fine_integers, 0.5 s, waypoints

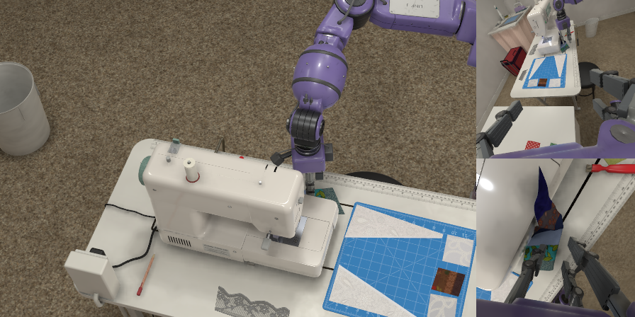R 478 -589 768, -1 1 -100, -96 -30 0, 40. L 452 28 1012, 24 -76 -60, -97 -21 -11, 128. Camera 1544 -295 2432, -53 -24 -81, -29 95 -10
47801,-58940,76836,-25259,18637,142,3970,45222,2751,101183,18669,-15914,10343,12799

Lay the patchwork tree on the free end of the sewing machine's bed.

48625,-58565,74871,-25277,18649,8,3971,45217,2745,101183,18668,-15914,10342,12800
